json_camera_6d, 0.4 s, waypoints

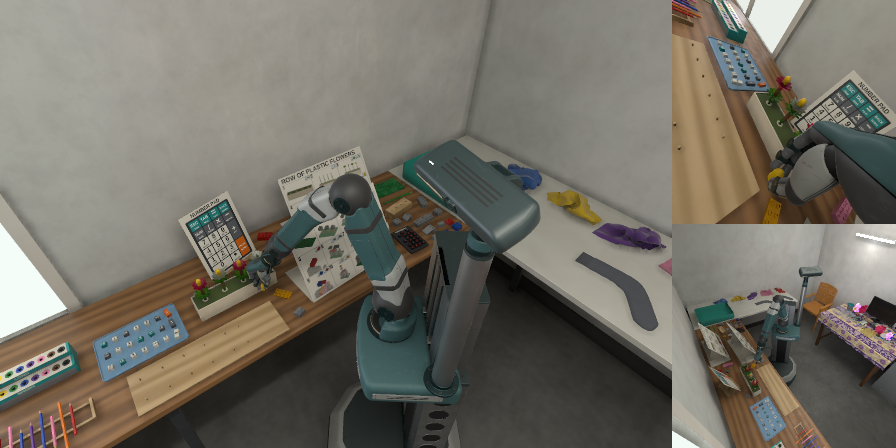R -250 208 1365, 11 77 63, -88 -23 43, 8, tips 15 33 124, 25 56 126, 7 57 125. Base. Camera 1192, -3 -75 -66
{"arm": {"position": [-0.250, 0.208, 1.365], "rotation": [-0.471, 0.594, -0.652, -0.876, -0.226, 0.426], "gripper": 0.008, "thumb": [0.015, 0.033, 0.124], "index": [0.025, 0.056, 0.126], "middle": [0.007, 0.057, 0.125]}, "base": [0.000, 0.000, 0.000]}

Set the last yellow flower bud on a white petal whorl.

{"arm": {"position": [-0.272, 0.110, 1.386], "rotation": [-0.563, 0.560, -0.608, -0.820, -0.287, 0.495], "gripper": 0.000, "thumb": [0.016, 0.039, 0.123], "index": [0.023, 0.051, 0.124], "middle": [0.007, 0.055, 0.124]}, "base": [0.000, 0.000, 0.000]}
